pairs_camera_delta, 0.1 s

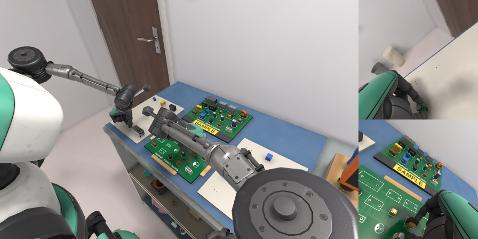R 38 98 634, 6 75 66, 73 -49 48, 13, tips 15 27 124, 15 66 125, 6 44 69, -10 40 62, -21 39 58. L -228 19 803, 10 76 64, 73 38 -57, 2, tips 15 -34 124, 16 -58 125, 7 -44 68, -10 -40 60, -21 -40 54. Base. Camera 551, -10 -76 -64

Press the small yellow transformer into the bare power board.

R: position x=-2 y=+2 z=-1 rotation rx=-0.1 ry=+0.0 rz=+0.0 grip=-1 thumb thumb_x=+0 thumb_y=+0 thumb_z=+0 index index_x=+0 index_y=+0 index_z=+0 middle middle_x=+0 middle_y=+0 middle_z=+2 ring ring_x=-1 ring_y=-1 ring_z=+2 little little_x=+0 little_y=+0 little_z=+2 | L: position x=+0 y=+0 z=+0 grip=-2 thumb thumb_x=+1 thumb_y=-13 thumb_z=-4 index index_x=+2 index_y=+12 index_z=-5 middle middle_x=+0 middle_y=+0 middle_z=-3 ring ring_x=+0 ring_y=-1 ring_z=-3 little little_x=+0 little_y=-1 little_z=-2 | base forward=+0 left=+0 turn_left=+0.0
